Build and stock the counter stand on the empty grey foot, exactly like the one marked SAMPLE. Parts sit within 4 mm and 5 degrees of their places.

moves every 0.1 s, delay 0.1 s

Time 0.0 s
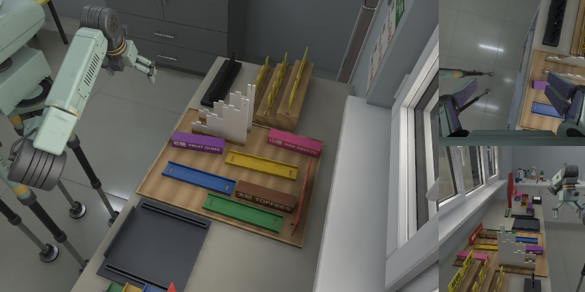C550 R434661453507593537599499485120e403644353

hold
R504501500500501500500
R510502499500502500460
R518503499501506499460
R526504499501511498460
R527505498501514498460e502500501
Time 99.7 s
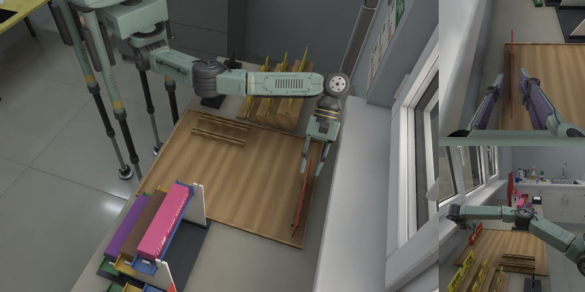C550 R567697389478575438406500533028e492659445

hold
hold
hold
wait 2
R498504496
R496510491
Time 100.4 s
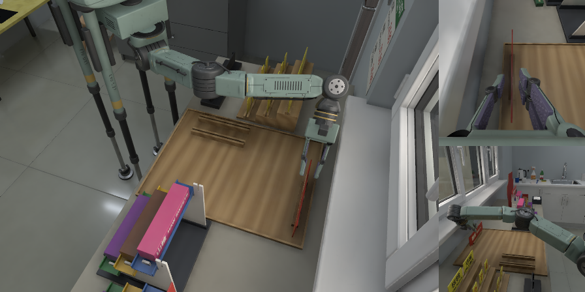C550 R566697388478575438406500533028e491659444

R494518484
R493524480500501500500
R494522482
R495516486500500500472
R497509492
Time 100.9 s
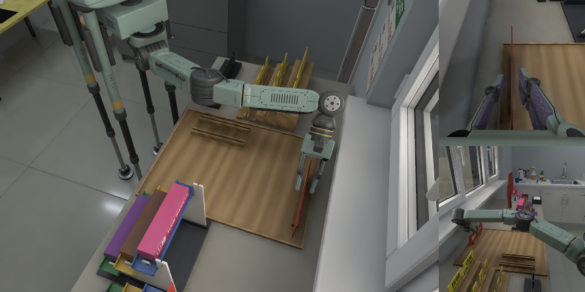C550 R563708380477575438406500534028e490665442

R498504496
hold
hold
hold
hold
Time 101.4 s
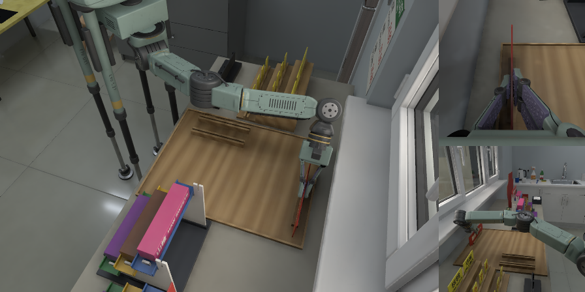C550 R563709378477575438406500534003e490666441

R500494500
R499487500
R497483499
R493482497
R483477493
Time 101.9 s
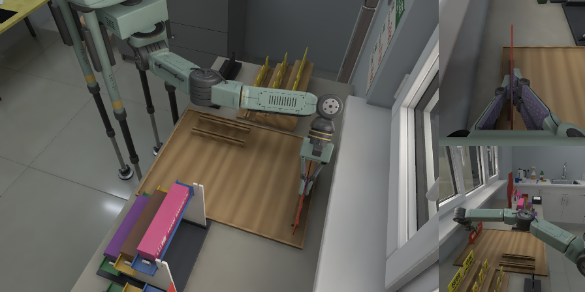C550 R562704378478575438406500534002e488662441

R475469489
R468462486
R465460485
R463460484
R464462485501500500500
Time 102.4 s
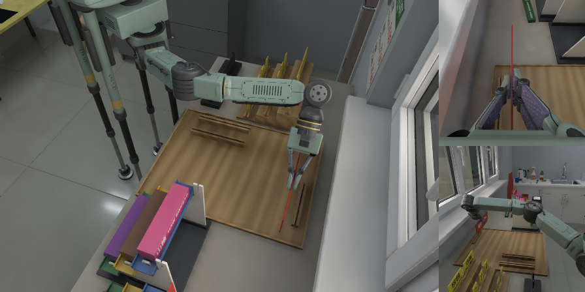C550 R546685371478575438406500534002e473651436

R463462484
R463462483e473485497
R463463483501501500500
R462465482
R459466481
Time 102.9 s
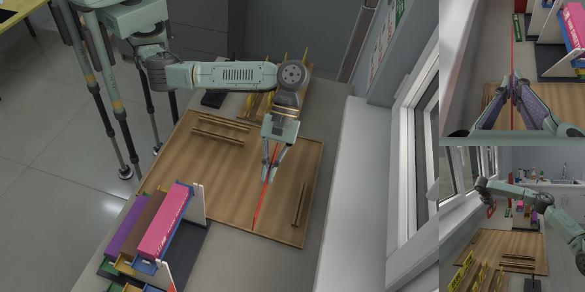C550 R526665362478576439406500534002e459642434

R458471480
R455477478500500500500
R453482477
R452486477
R451489476
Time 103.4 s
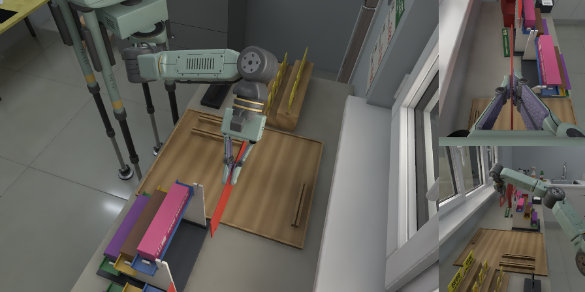C550 R502651350478576439406500534002e444637434

R453492476e476504496
R458494478500500500500e481509495
R468498484
R480501490
R492504495
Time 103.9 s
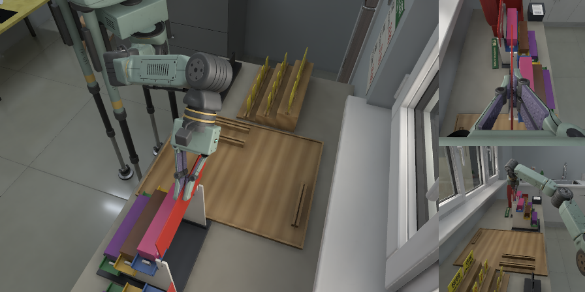C550 R480648338478577440406500534002e434639433

R499508497
R500508498
R500504498
hold
R501500500
